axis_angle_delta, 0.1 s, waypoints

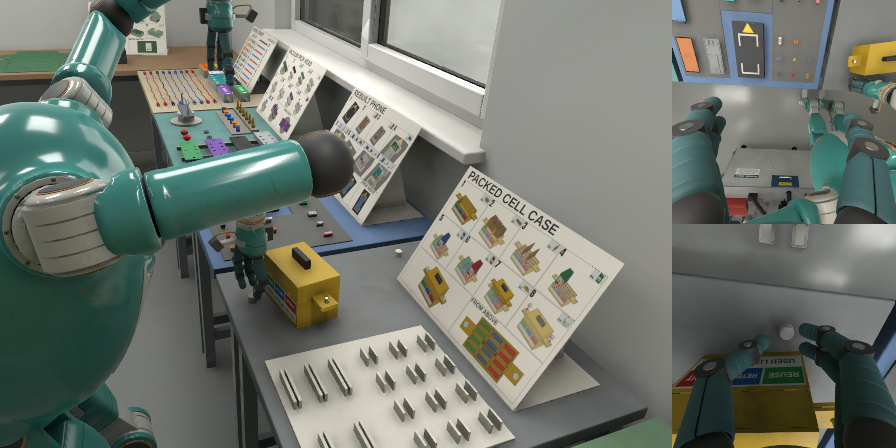R 349 43 35, 0 -1 -100, -16 99 -1, 31, tips 0 -24 146, 12 24 147, -12 24 147. L 370 356 405, 0 -1 -100, 0 -100 1, 126, tips 0 75 145, 12 -74 147, -12 -74 147. Base. Camera 114 -907 696, 35 81 -46, 92 -38 5

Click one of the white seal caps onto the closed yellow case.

right position: 0.0 0.2 -2.1; gripper: 1.1; thumb: 0.0 0.9 -0.1; index: 0.0 -0.9 -0.1; middle: 0.0 -0.8 -0.1
left position: 0.0 0.0 0.0; rotation: 0.85 0.40 -0.35 0.3
base: 0.0 0.0 0.0
